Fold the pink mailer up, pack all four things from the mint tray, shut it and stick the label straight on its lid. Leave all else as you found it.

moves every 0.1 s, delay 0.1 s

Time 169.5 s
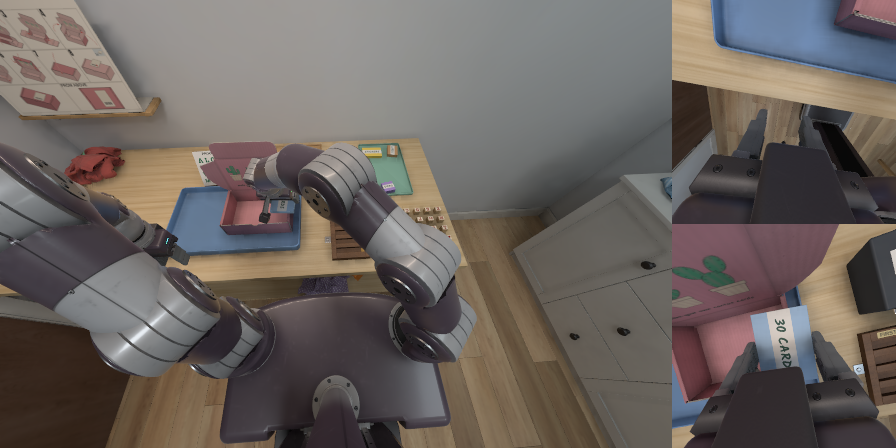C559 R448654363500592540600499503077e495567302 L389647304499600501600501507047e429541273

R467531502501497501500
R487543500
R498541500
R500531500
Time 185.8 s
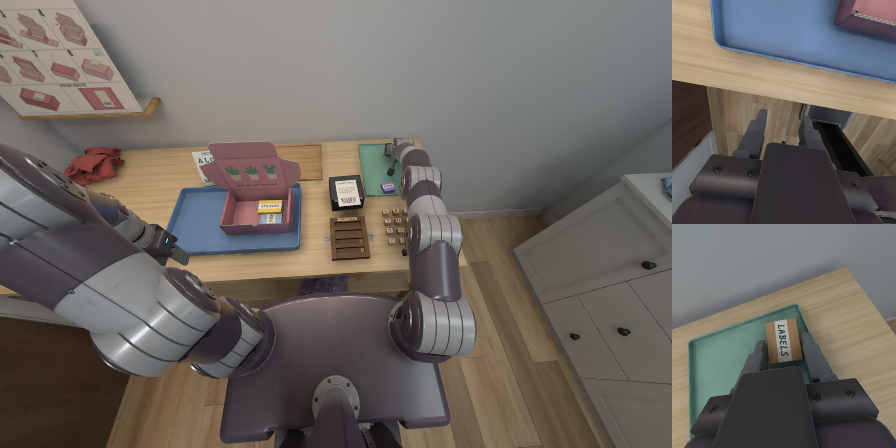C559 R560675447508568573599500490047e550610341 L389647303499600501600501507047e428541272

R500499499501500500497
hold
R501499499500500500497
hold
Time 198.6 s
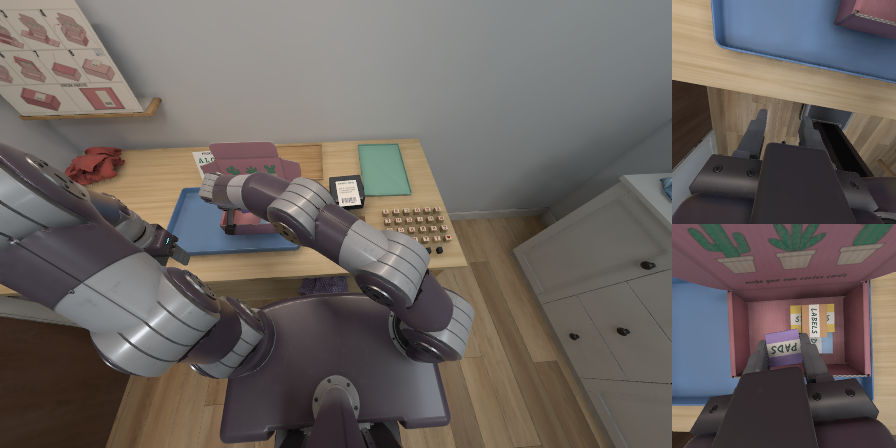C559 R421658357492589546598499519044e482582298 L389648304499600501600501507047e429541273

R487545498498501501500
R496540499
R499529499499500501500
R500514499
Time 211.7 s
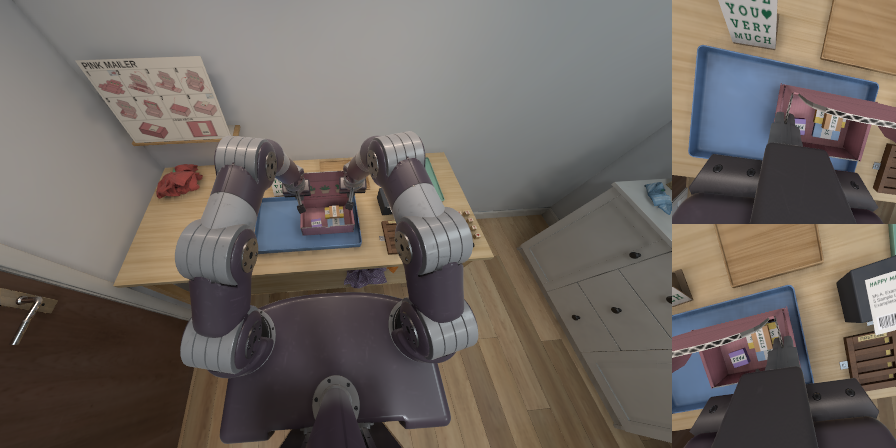C559 R511683391500593536600501498002e524576326 L461682387495593535599499516002e458575321

L502500498
hold
R500499499500500501500
hold
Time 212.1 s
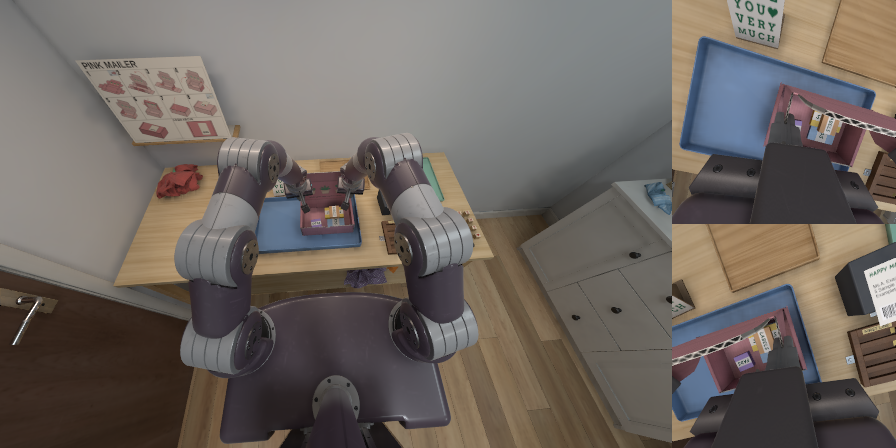C559 R511683391500593536600502495002e524576326 L462683387494593535598499519002e459575321

hold
R500499499500500500500
hold
hold
L501499498
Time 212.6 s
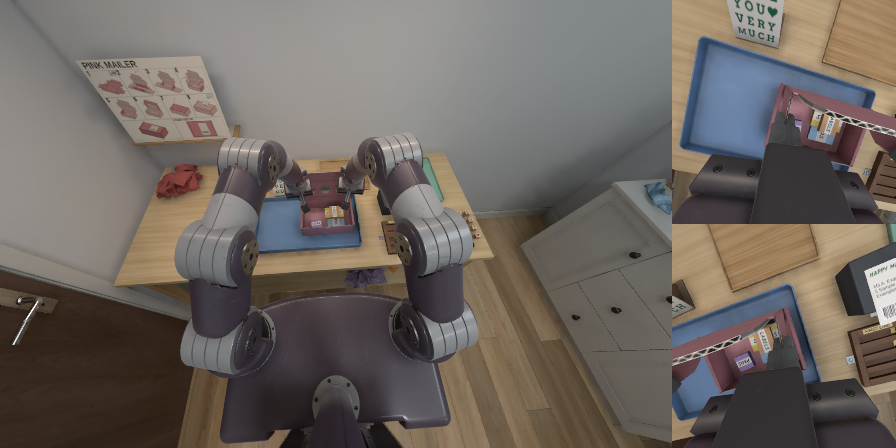C559 R511683391500593536600502495002e524577326 L462683386494593535598499519002e459575321

hold
hold
hold
hold
R500503493503498504500 L501503494503502496500
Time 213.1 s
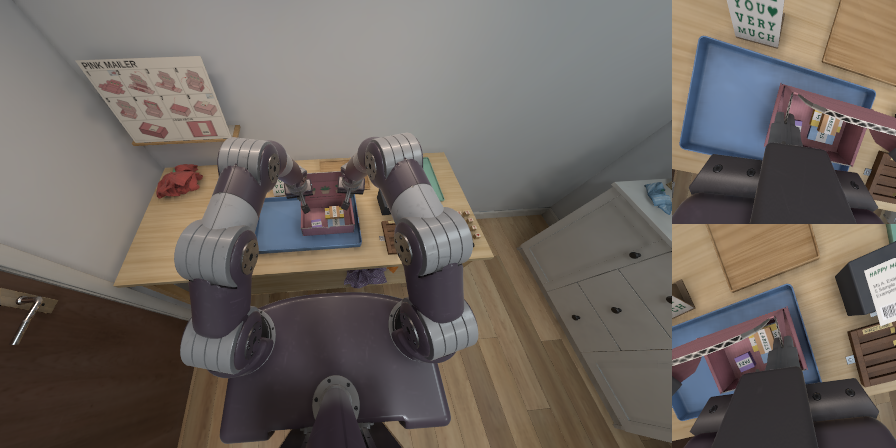C559 R511683391500593536600502495002e524577326 L462683386494593535598499519002e459575321

R501507488506496508500 L501507489506504493500
R501510486508495509500 L500510486509505492500
R500511486510496508500 L501511485510504492500
R500512487511498507500 L502512486511502494500
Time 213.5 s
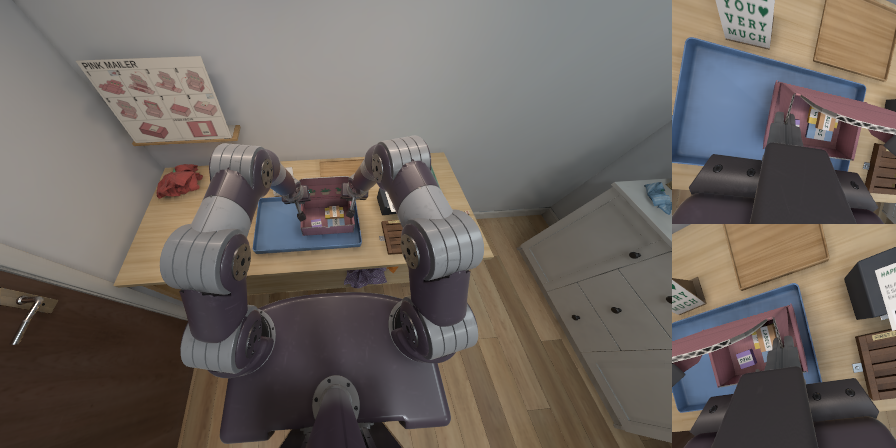C559 R511686388487588547599512504004e528578322 L462686383506588547599488510004e455578316

R499511488512499506500 L501511488512501496500
R499511489513500504500 L501511490514500497500
R499512490515501502500 L501512490516499498500
R500512491516502501500 L501512490517498500500
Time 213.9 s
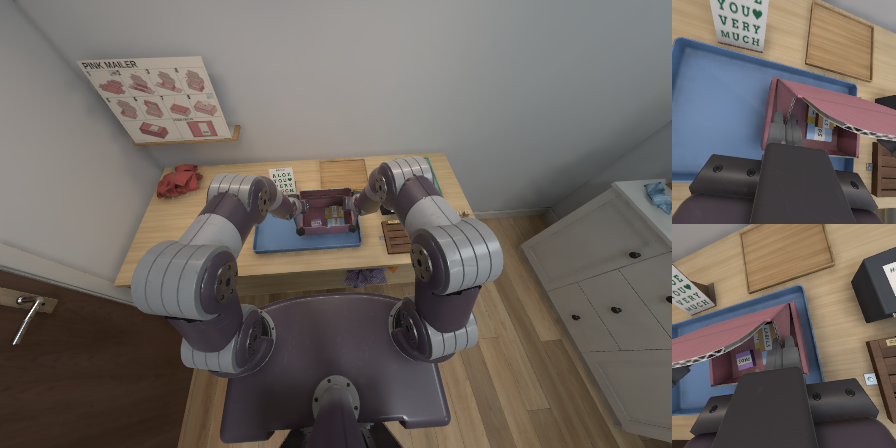C559 R511690383484576563599515507004e528584317 L463690379508576564599484506005e455586308

R500512491516502500500 L501512491516497502500
R501513492515503499500 L501513492515497503500
R501514493515504499500 L501513493515496504500
R500514493515504499500 L500513493515495504500
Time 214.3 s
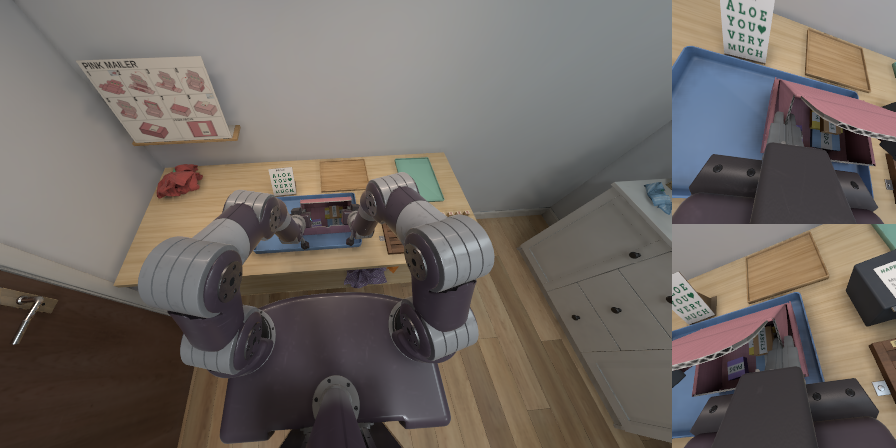C559 R511696381490560579599511505003e524595317 L463696376499560580599489509003e459596307

R500514493515504499500 L500513494515495503500
R500511494511504499500 L501511495512497502500
R500505496506502499500 L501505496506499501500
R500501497e498504501 Le498507490
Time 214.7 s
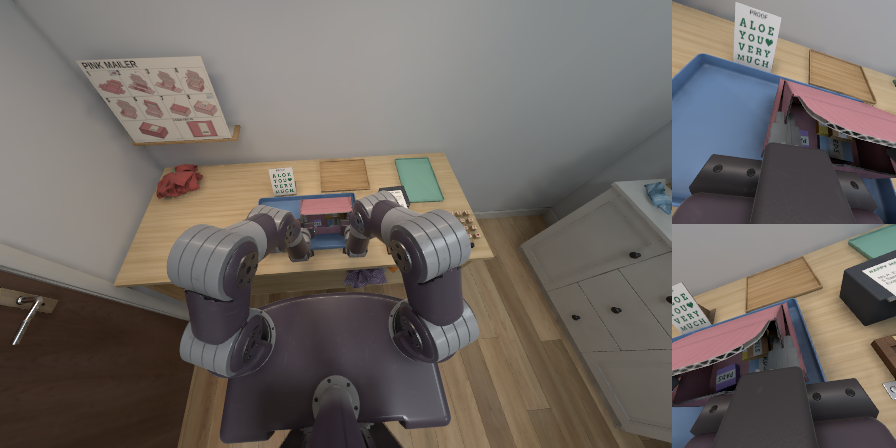C559 R511700379494546589600509501002e520606315 L463700374492546588599492513002e463607306

hold
hold
hold
hold
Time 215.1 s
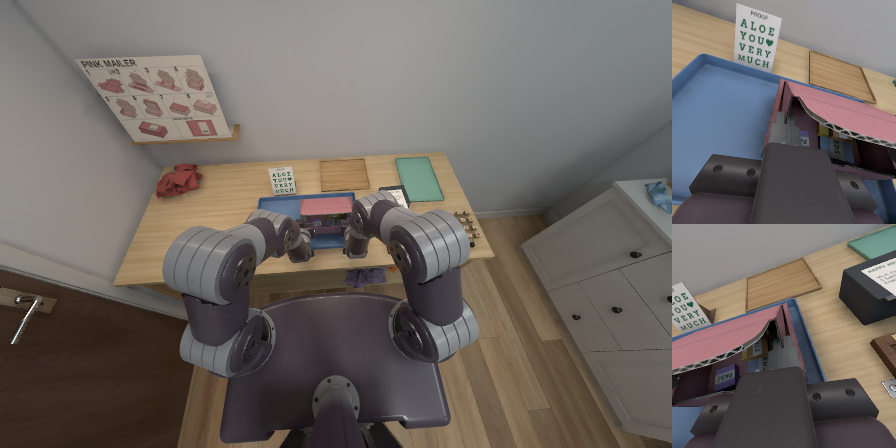C559 R511699379494546589600509502002e519605316 L463700374492546588599492513002e463606304

L499499499500501504514
R500500500 L497496497499503507517
L496487486497503507500
L495479477495503507495
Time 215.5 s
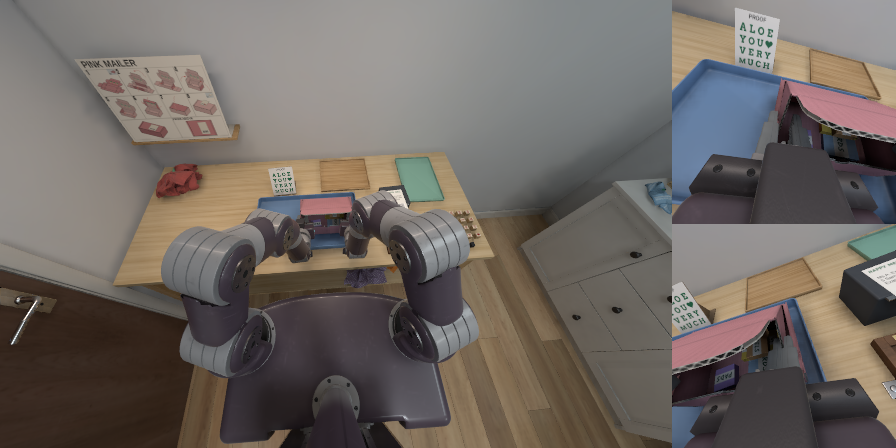C559 R511700379495546589600509502002e519605316 L462697372491548587599499511019e462603303

L489482481492503509500
L482490491490503510492
L479494499488503511500
L478495500487503511500
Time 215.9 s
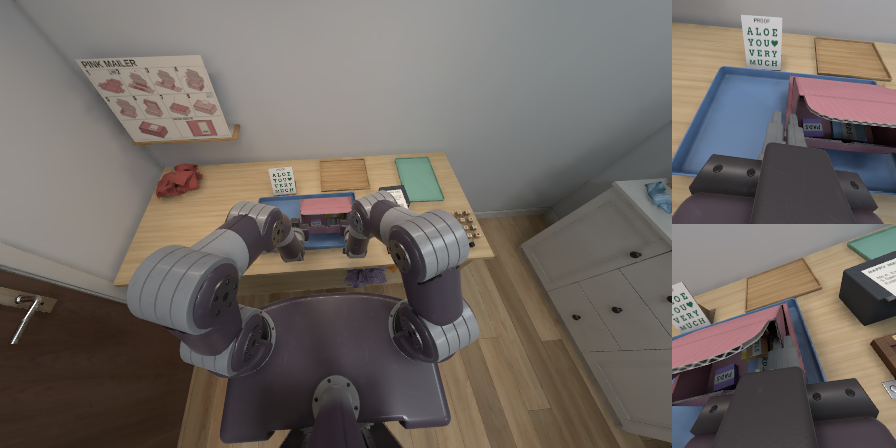C559 R511700379495546589600508502002e519605316 L455692367488558580599515504009e459592301

L478495500486504510500
L478495500486505510491
L480496503486507509500
L484496507487508508500
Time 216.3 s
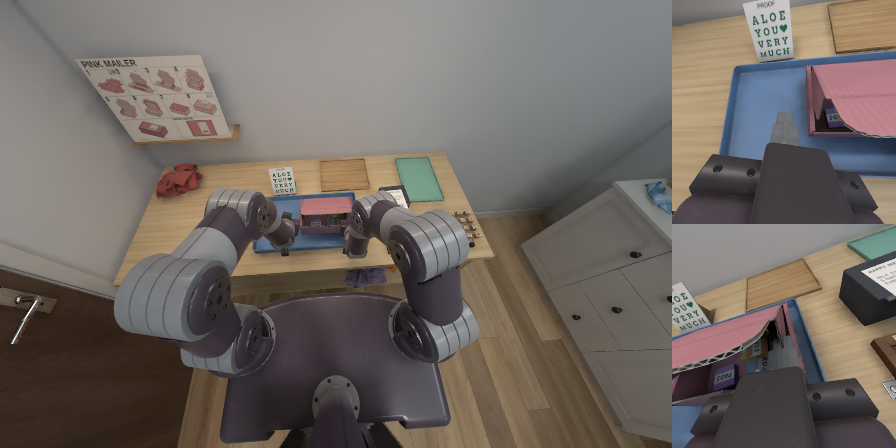C559 R511700379495546589600508502002e519605316 L447690367485572568596528491000e453584303

L489497511489510507500
L493498515490511507500
L497499518491513506500
L500500521493513505500
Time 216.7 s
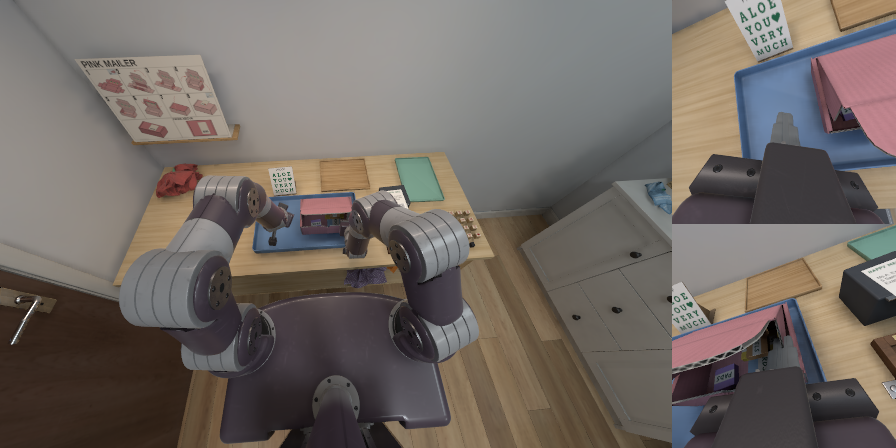C559 R511700379495546589600508502002e519605316 L443690374489580558589534470000e450582308

L501500521494514505500
L501500522494514505500
L501500522494514505500
L501500522494515504500
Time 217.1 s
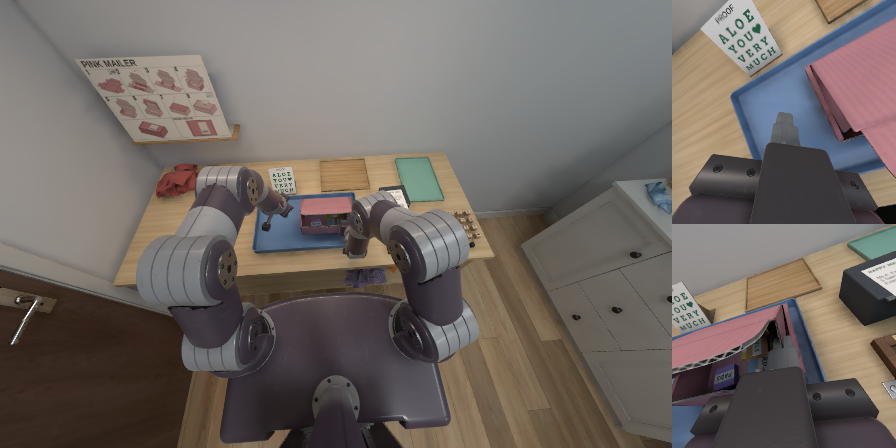C559 R512700379495546589600508502002e519605316 L443691384494585552578536449000e448583315

L501500522495515503500
L501500522495515503500
L502500522496515503500
L504500521497515503500
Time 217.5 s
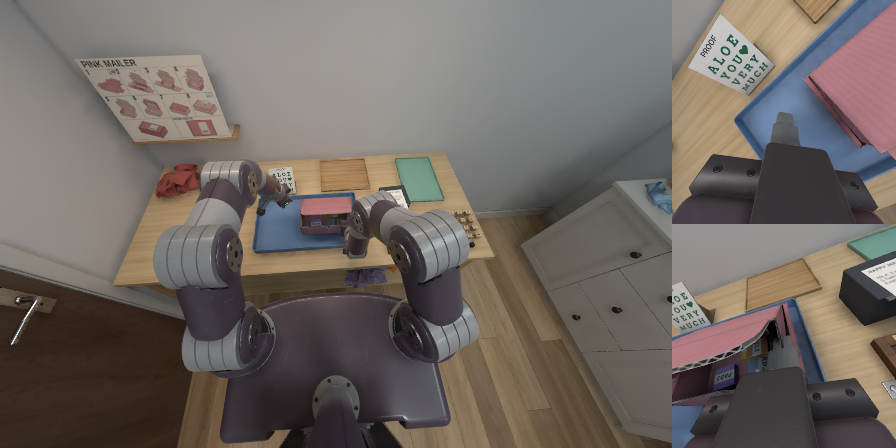C559 R512700379495546589600508502002e519605316 L444692394502589545563534430000e446588321

L508501521497515503500
L513502519497515502500
L525504517497515501500
L537507515497515500500
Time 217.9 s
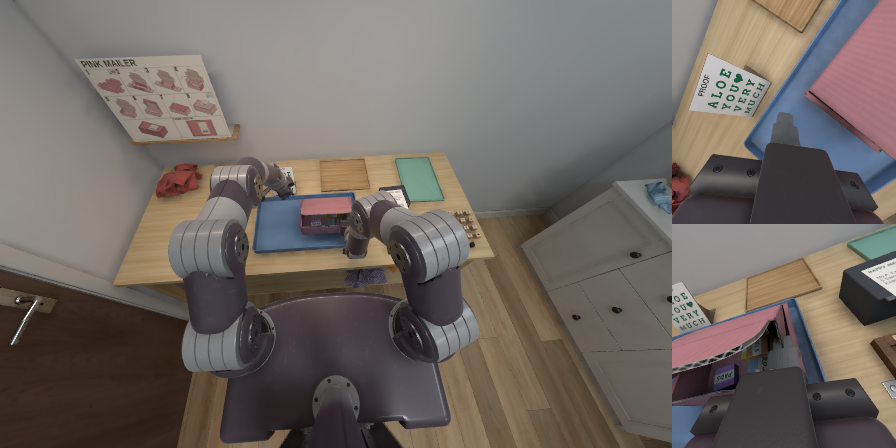C559 R512700378495546589600508502002e520605315 L450693402509592539544532416000e447596326

L544509513497515499500
L547509512498516499500
L549509511498516498500
L549510510498515498500
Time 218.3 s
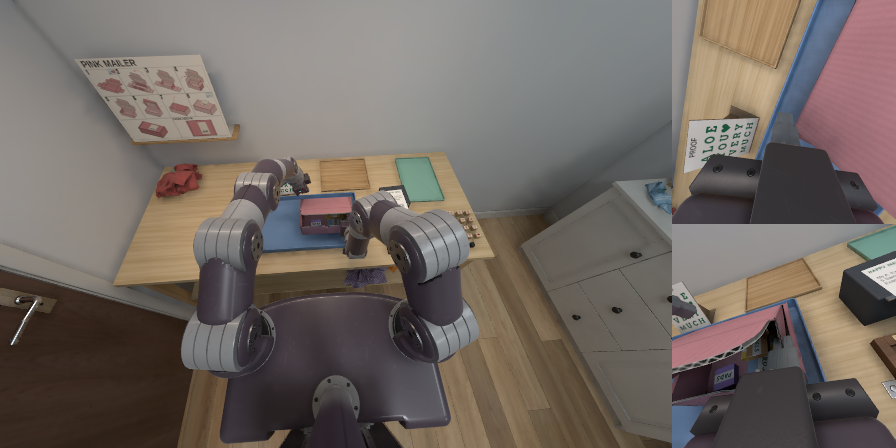C559 R511700378495546589600508502002e519605315 L469698408518593531523527406000e454608331

L546514508498514499500
L540520503499512499500
L524523493500507499500e510525501
L510521486
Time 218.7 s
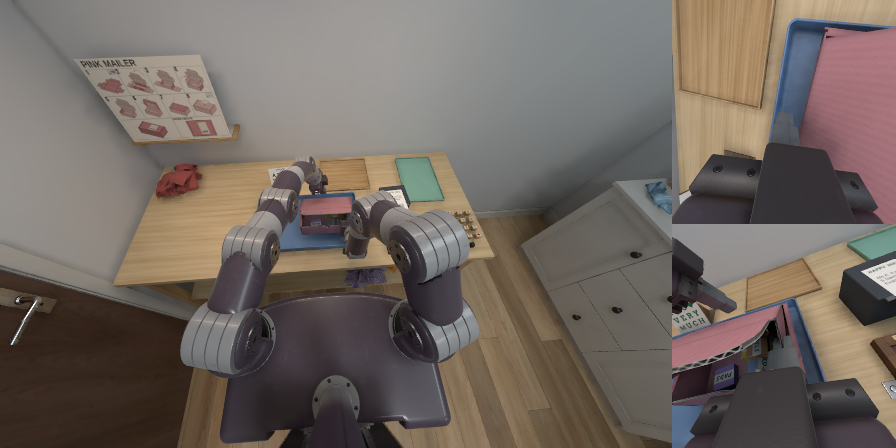C559 R511700378495546589600508502002e519605315 L484706409523594525507524403000e461623332

L502512489
hold
hold
L500501497
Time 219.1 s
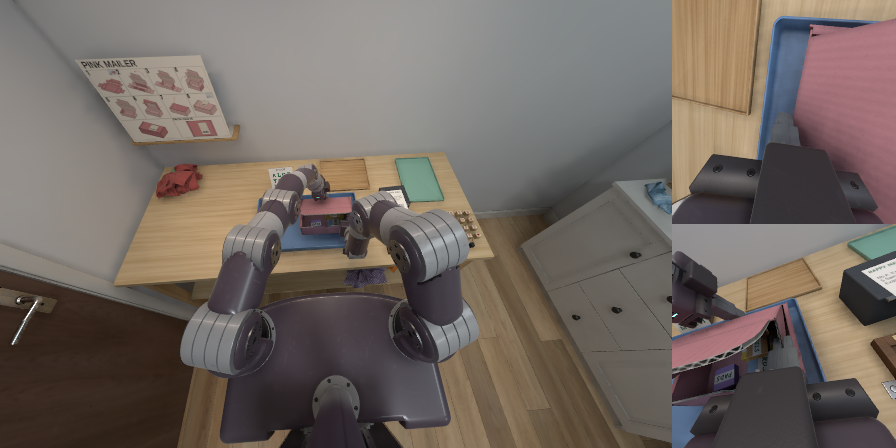C559 R511700379495546589600508502002e519605316 L485709408524594526507525403000e461622332

hold
hold
R502499500499498497514
R503496498499496494518
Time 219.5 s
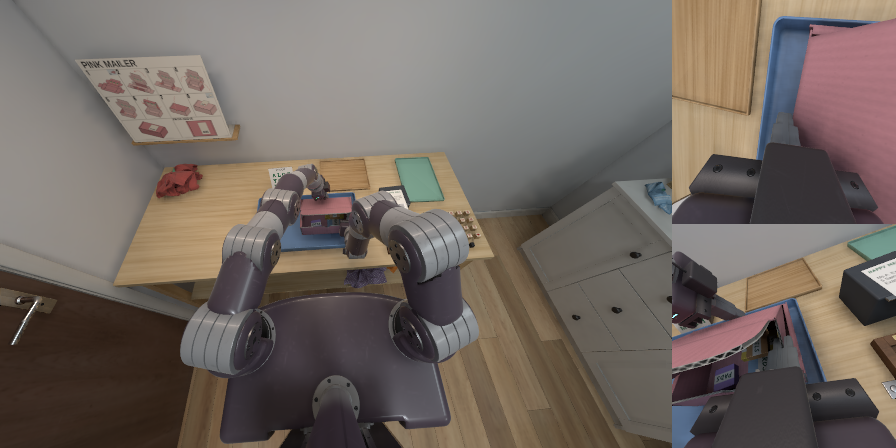C559 R512700378494546588600507503010e520605316 L485709407524594526507525403000e461622332

R504486486498496493500 L500500497
R503476473497495492504 L500499497
R502473467496490484500 L500498497500500500500
R501474467494485476504
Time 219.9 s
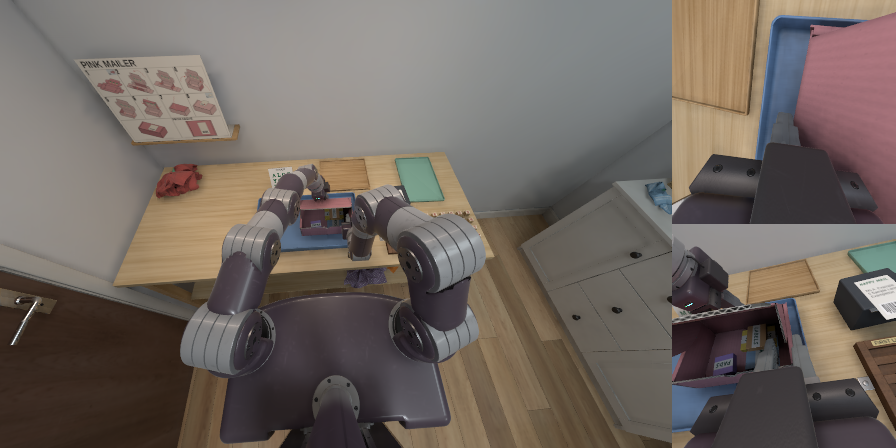C559 R513692369493551586599491513024e520594311 L485709407524594525507524403000e461621332

R501476469493482472500
R500477471493481471503
R496477476494480472500
R489477484495479473500
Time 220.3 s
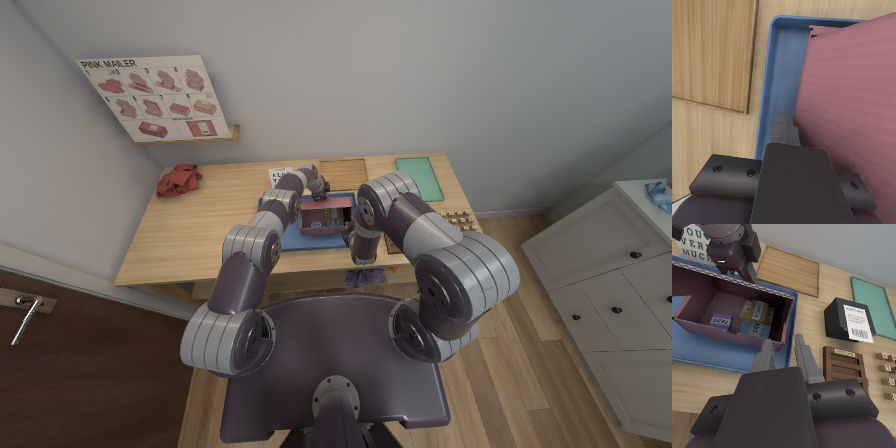C559 R513682357493562579580456541031e520577304 L485709407524594525507524403000e461622332

R478478497497478473500
R468478508499478473503
R463478514500477473500
R463478514500477473500
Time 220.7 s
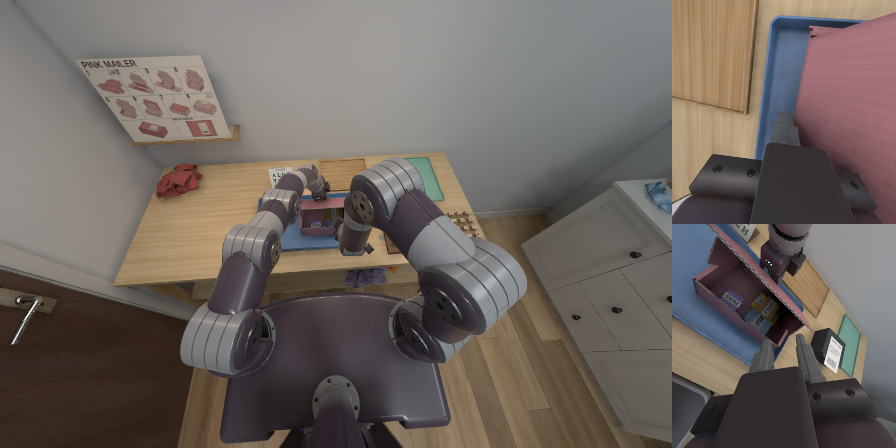C559 R501672359494566575539432562034e515567301 L485709407524594525507524403000e461622332

R464478513500477474500
R467479512501478476500
R479487507501486485500
R493495502501495495503
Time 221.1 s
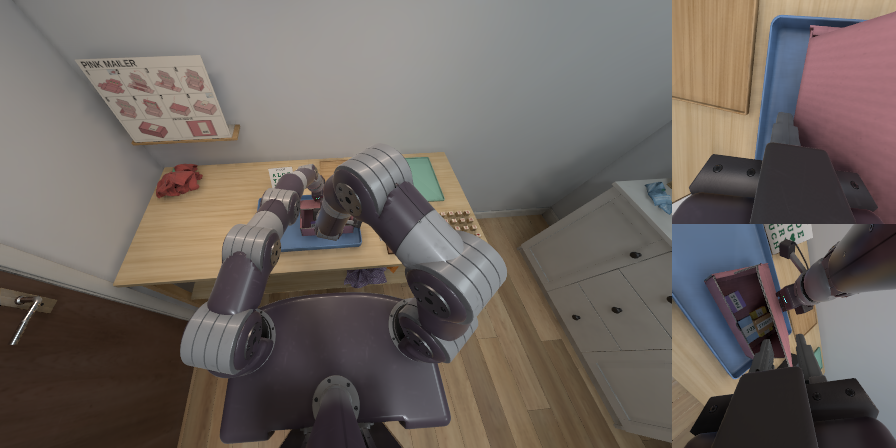C559 R488665364494567574496426567034e510562300 L485709407524594525507524403000e462621332

hold
R501499499500500500500
hold
hold
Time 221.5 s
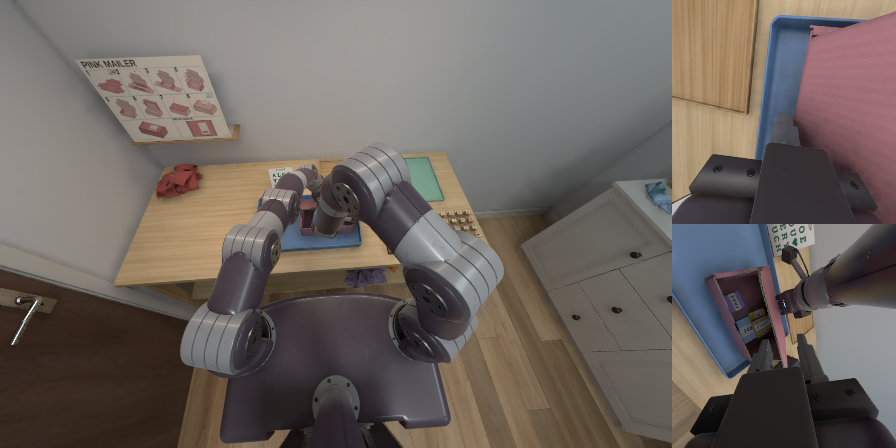C559 R488665364494567574495426567037e510562300 L485709407524594525507524403000e462621332

hold
hold
hold
R501498499
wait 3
R500509505
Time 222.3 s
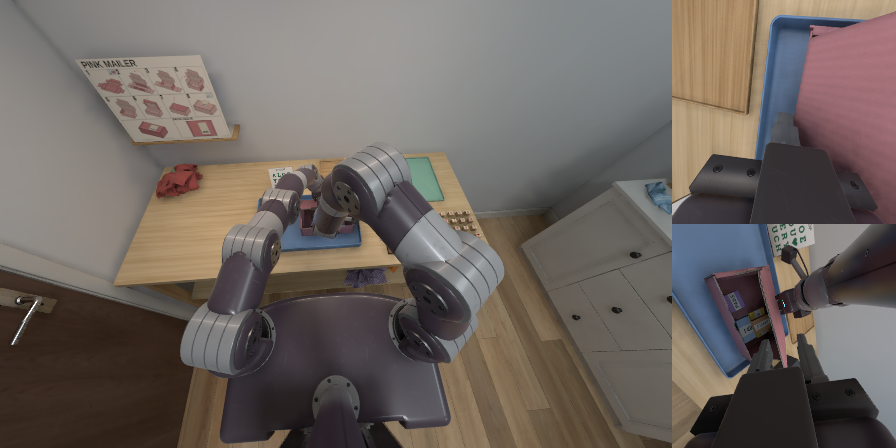C559 R488664364494567574495426567037e510562300 L485709407524594525507524403000e462621332

R500519511
R499522514
R499520513500500500463
R500512507
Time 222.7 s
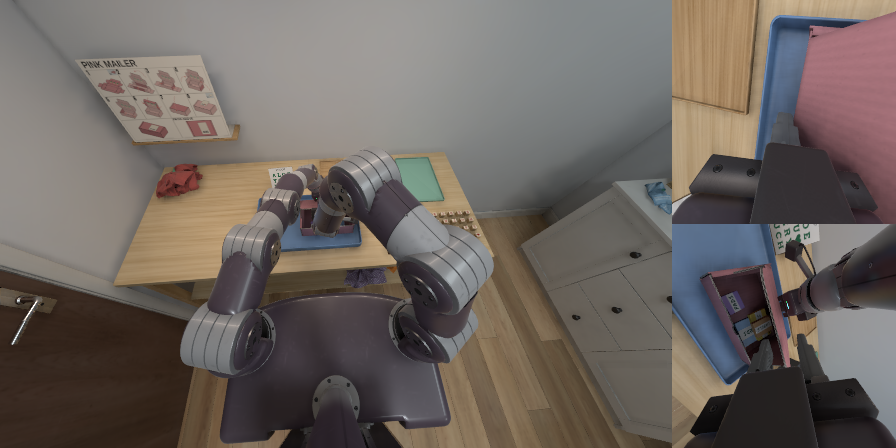C559 R488672369495567574495426567037e507570306 L485709407524594525507524403000e462621332

hold
R500499499
R500499500502500501500
R500502500511500501500
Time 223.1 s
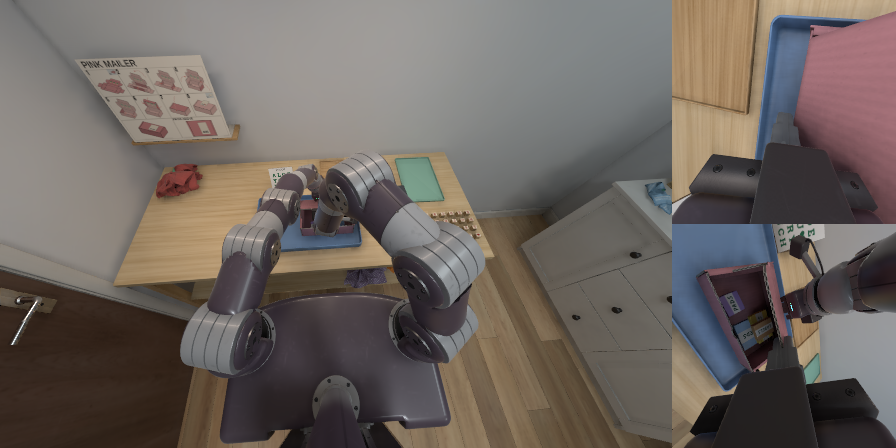C559 R488674370495567574494426567002e507571307 L485709407524594525507524403000e462621332

R500505499521500502500
R500507498526500503500 L500500498
R500507499527500502500
R500507500526500502500
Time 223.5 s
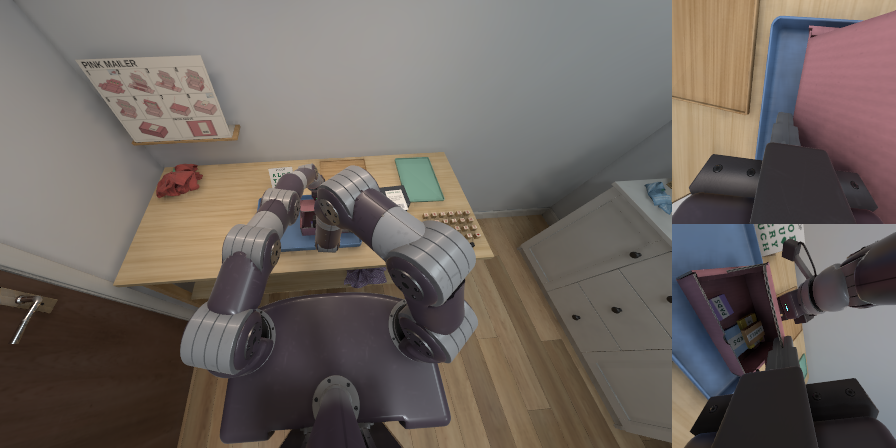C559 R488676370493542590496409542003e500587307 L485709407524594525507524403000e462621332

R501508501526500502500
R501508501526500502500
R501507501522501502500
R501502501506500501500
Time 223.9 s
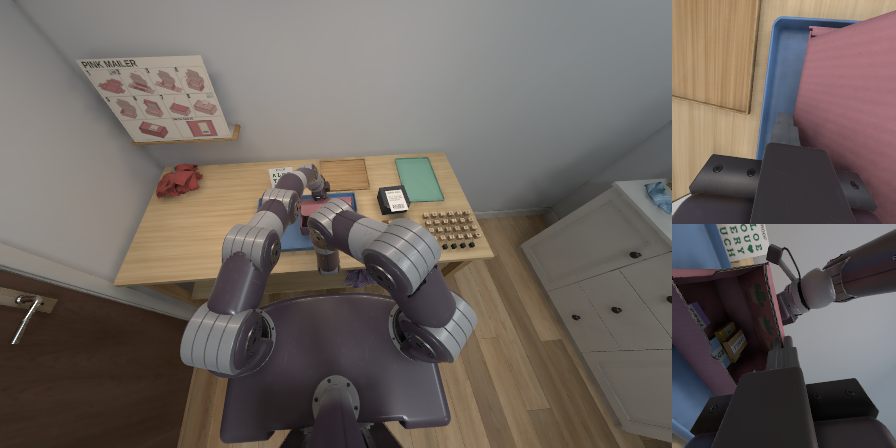C559 R488680369492505600499400505002e496611307 L485708407524594526507525403000e462621332

R501497502489499500500
R501494502480499499500
R500493502479500499500
R500493503480501500500
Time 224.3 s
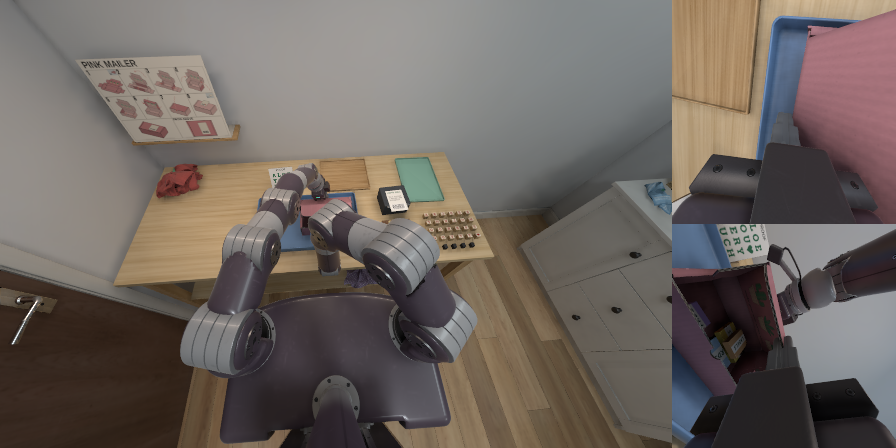C559 R488678370492521597497402521002e498595307 L485708407524594525507524403000e461622332

R500494502481502500524
R500496501488501500500
hold
hold
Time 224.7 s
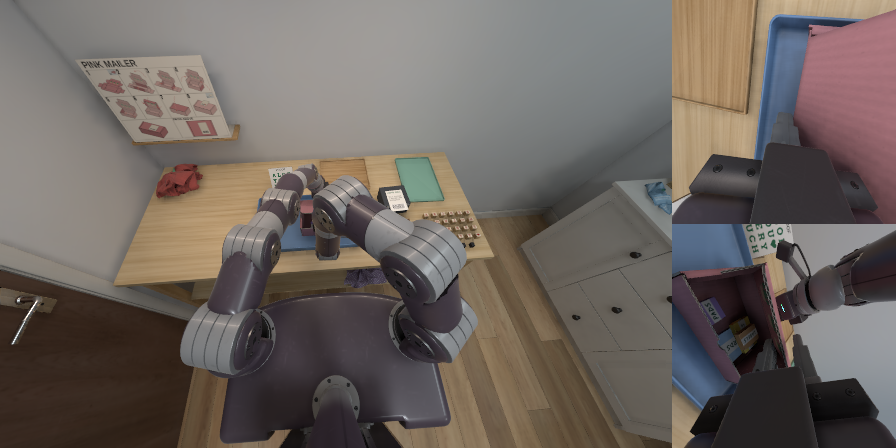C559 R488677370493542590496409542026e501585307 L485709406524594524507524403000e462621332

R500497496500501500500
R501490482498501500500
R502483470496501502493
R502486476494505510500
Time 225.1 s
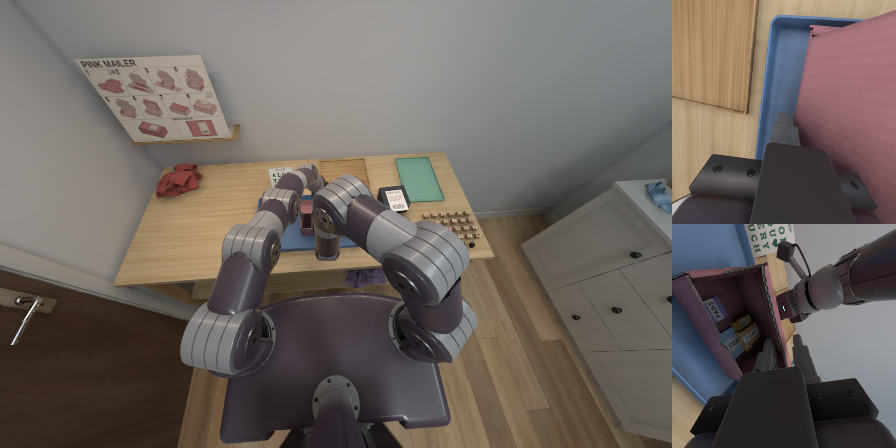C559 R488674365494544590497410544024e501579302 L485709406524594525507524403000e462621332

R501493489493510518493
R500496498492513522500
R500497501491514523495
R500497500491514523500
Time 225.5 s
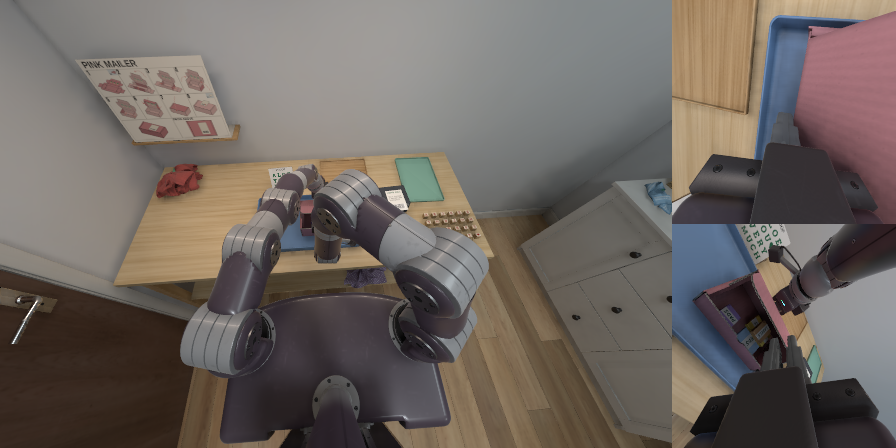C559 R489671361494552585527419552004e504573300 L485709407524594525507524403000e462621332

R500497499492514521500
R501498499495509512500
R500499499498503504500
hold
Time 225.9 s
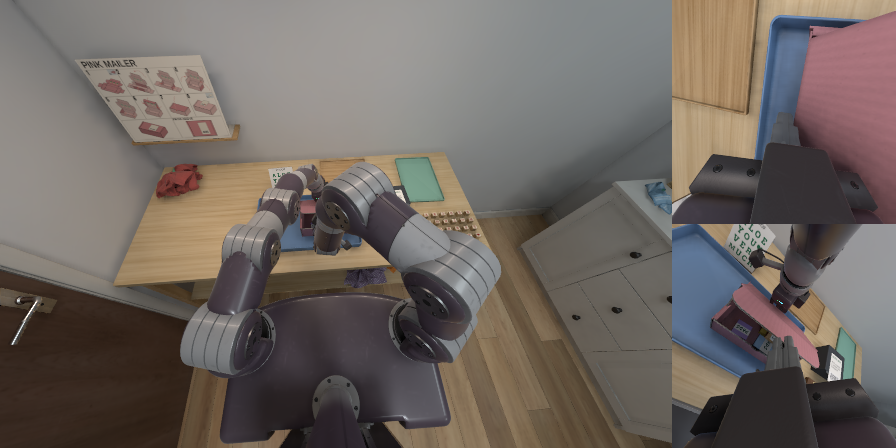C559 R489670361494559581554434552004e506570299 L485709407524594525507524403000e461621332

R500499499
R501500500
R500505505 L500499498499500500500
R500511510499500500500 L500498497497500500500
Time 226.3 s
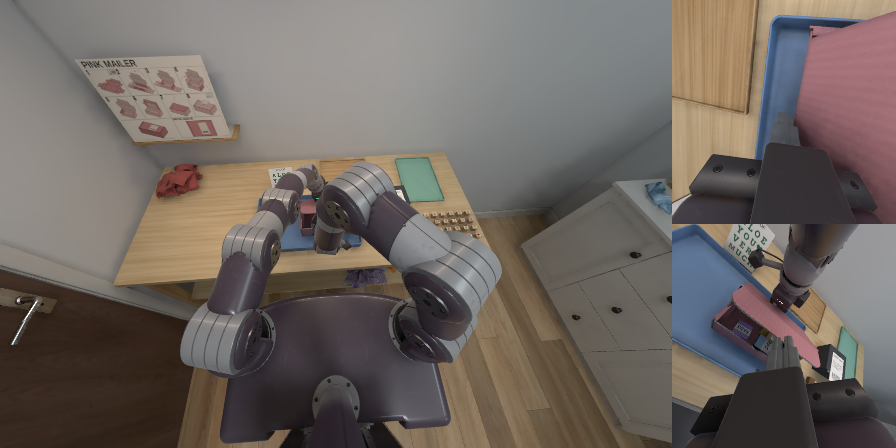C559 R489671362494559581554434552004e506571300 L485709407524594525507524403000e462622332

R500514511 L500498498494500499500
R500514508 L500498499494500499500
R500519503 L500500496496500500500
R500525500 L501501497500500500500e501497501
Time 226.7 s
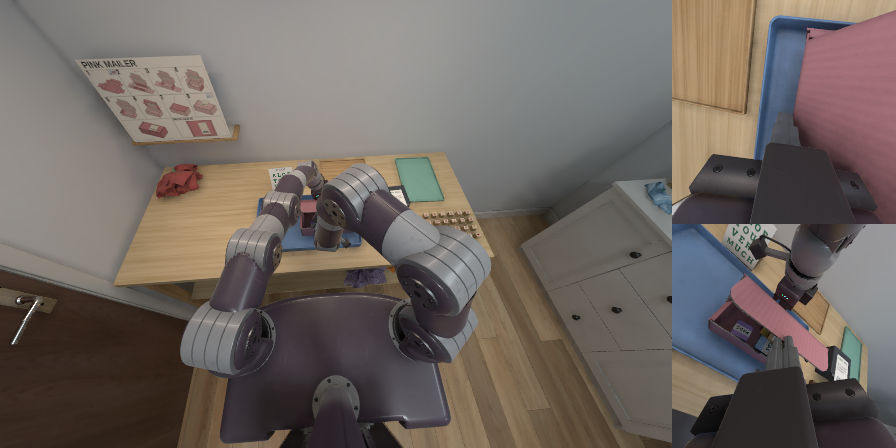C559 R488677365494560580554435553004e505577304 L485708407525595518507517402000e461627333

R500531500499500500500 L501502498503500500500e501486501
R500533501498500499500e496517506 L501502498506500500500e502481500
R500533506497500499500 L501502499509500501500
R499531510496500500500 L501502499511500501500
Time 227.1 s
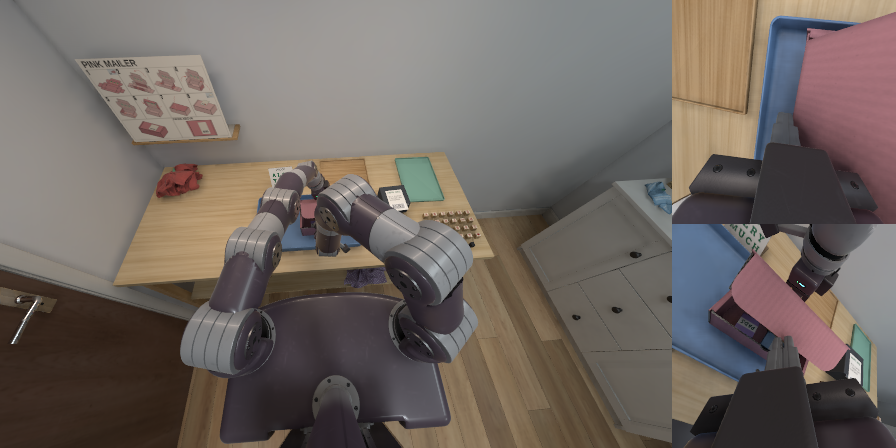C559 R488690366494561579553435554004e502590308 L485709407524594524508523403000e462620333

R499523516495500500500 L500501499512501501500
R499513518495500500500 L500501498511501501500
R501500498497500500500 L500501497507500501500
R502488474499500499506 L500502497503500501500
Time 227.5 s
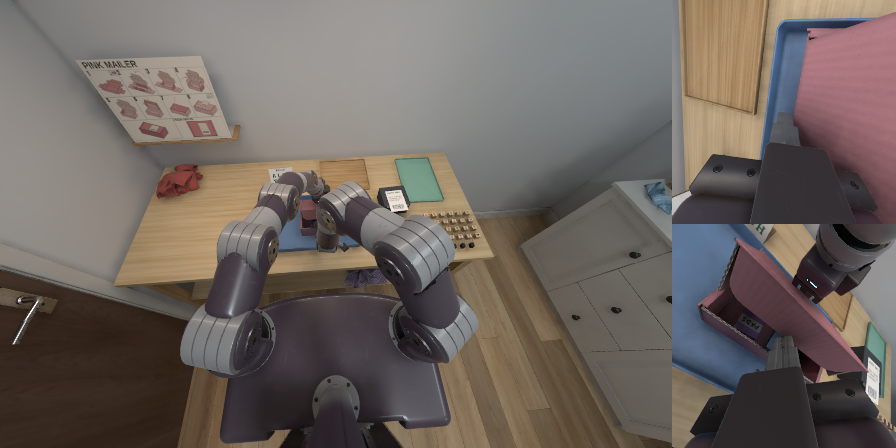C559 R488700372494566575553439558003e503594312 L485709408523589539507539408000e462614331

R502477467501498497500
R502471474502494493514 L500502497501500500500
R501473493504487485500
R500477510506481477514
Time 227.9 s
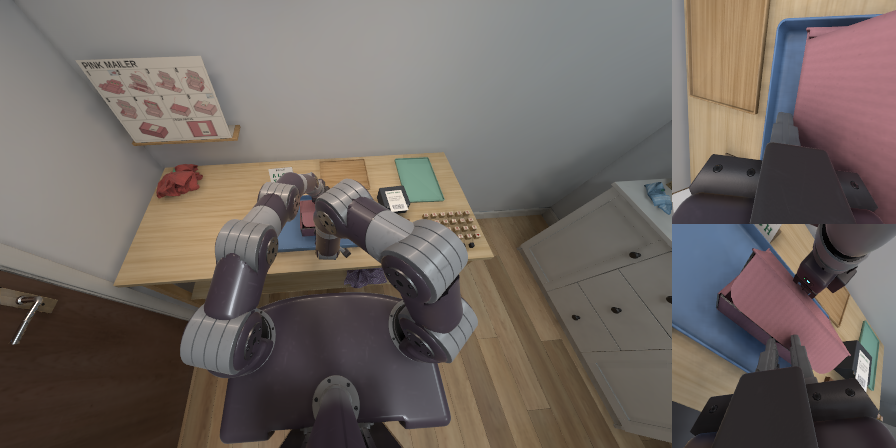C559 R489690361494565575544434561022e502584306 L485709408523589540506540409000e462614331

R499479519508478473500
R499480518508479473500
R500487510505488483500
R500495502502496494500
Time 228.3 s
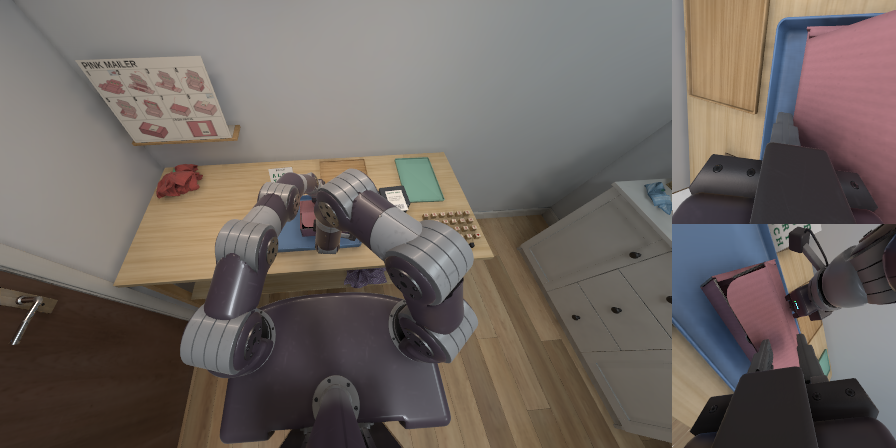C559 R488682368494559580498420559036e503581307 L485709407522589540506540408000e462614330

R500498499
hold
R501500501
R501506507498497500500
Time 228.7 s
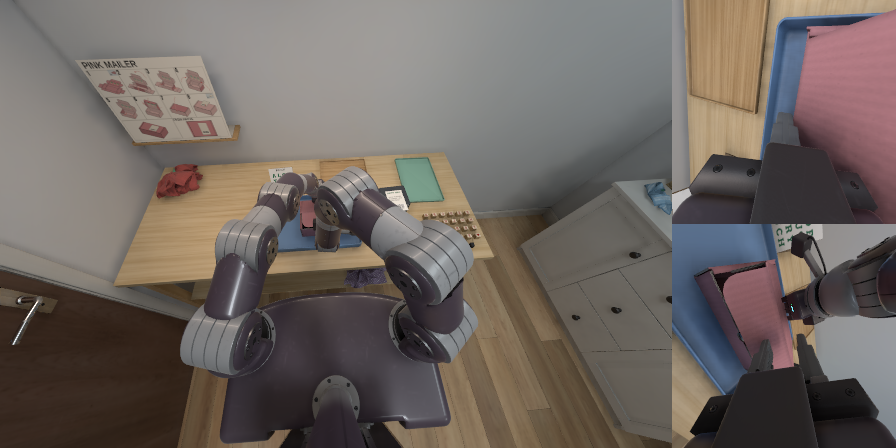C559 R488681368494559581496419559036e503581307 L485709407522589540506540408000e462614330

R502511513497494500500
R503516512498496500500
R502518508
R500519508
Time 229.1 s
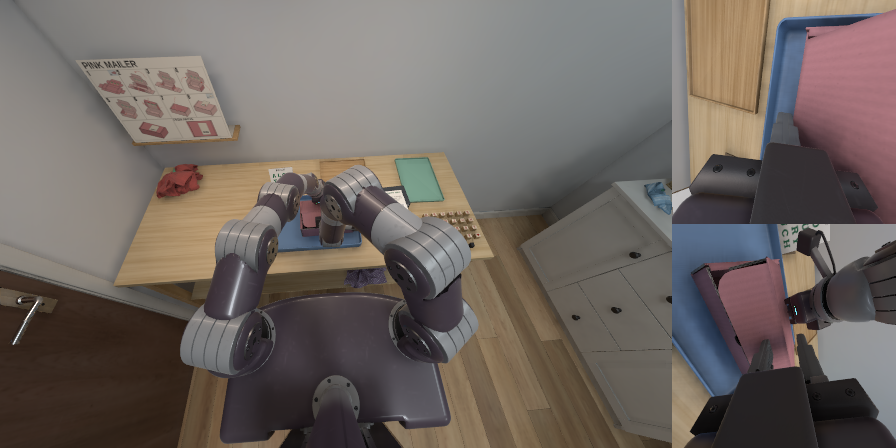C559 R489687373490561578492421561036e505586313 L485709407522589541506540409000e462614330

R499518511
R499515507
R500514499 L501501498
R501515494
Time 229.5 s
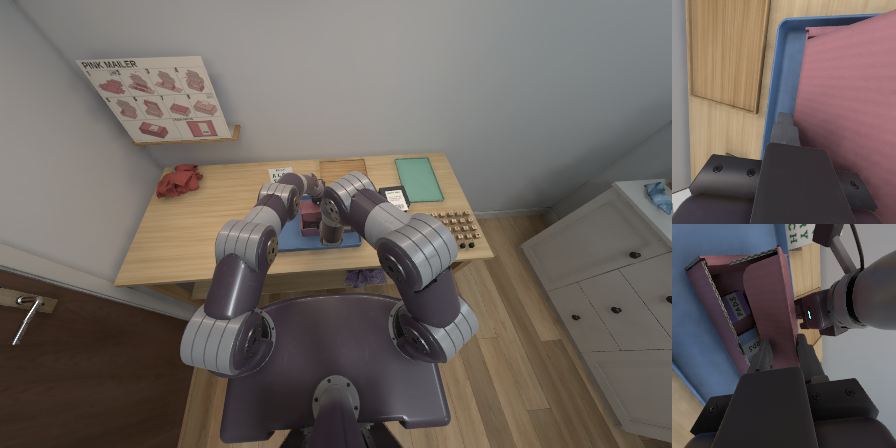C559 R488694376490561578492421561038e504593315 L485709407523588541506541409000e462614330

R501514494498499500500
R501510494490499499500
R501505495481500498500
R501505494477500497500
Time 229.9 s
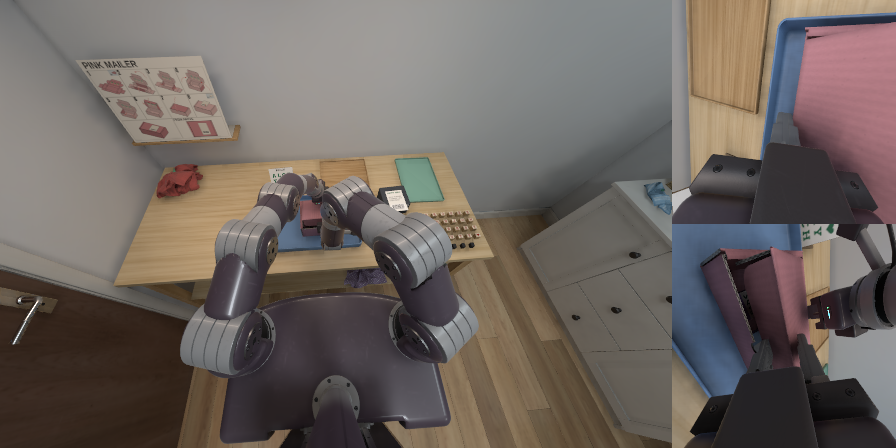C559 R489699373491569572491427568038e505591317 L485709408523588541507541409000e462614331

R501506493478500498510
R500507492486500499500
R500507492
R501513493498500500500
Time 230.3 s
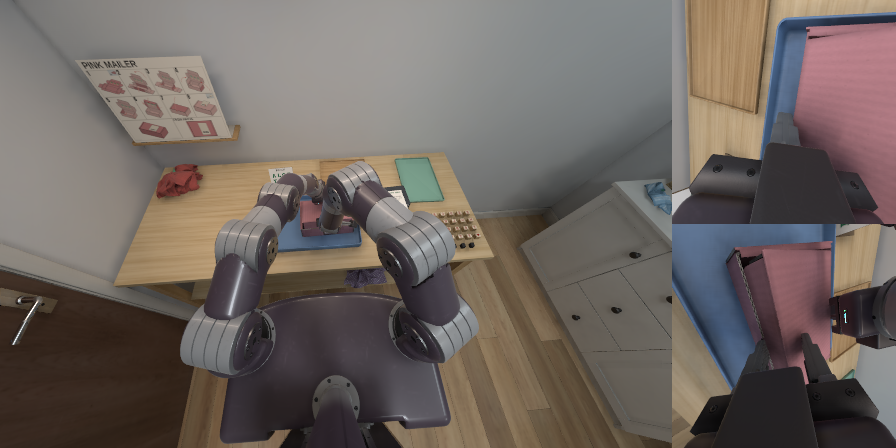C559 R489702370493584553489446584048e506588318 L485710407523588541506540409000e462614330

R501519495
R501518497
R500514498
R500507499
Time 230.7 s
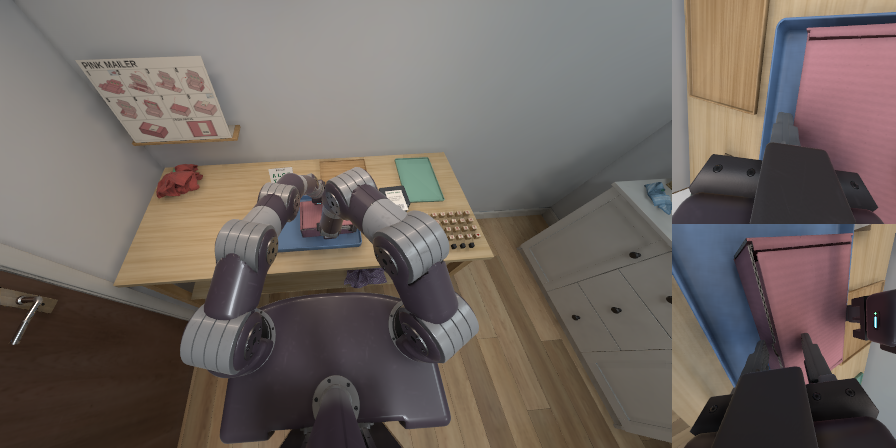C559 R489709369493585553489447584048e505595320 L485710407523588541506540409000e463614330

hold
R501501498
hold
R501498498500500500500 L500496499
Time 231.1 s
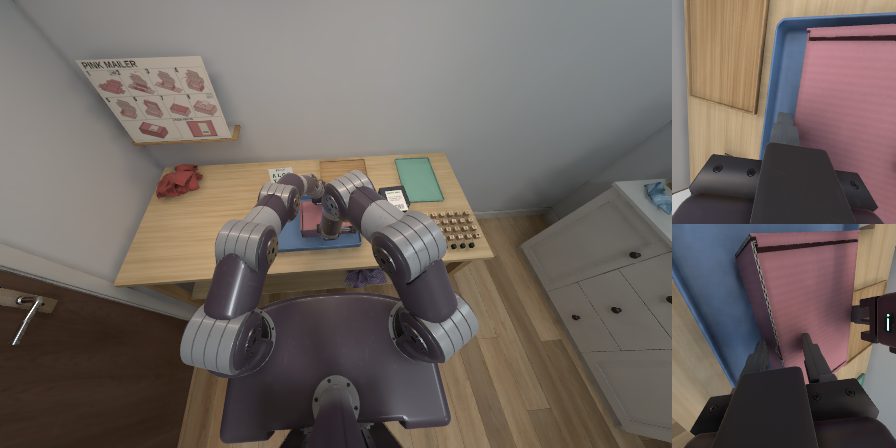C559 R489710369493585553489447584049e505595320 L485710407523588541506540409000e463614330

R502482497504500501500 L498483501498498500500
R505466497508500502497 L493469501495496499500
R522467499510500503500 L481466495493496499500
R541477501510500505500 L468472487492498499500
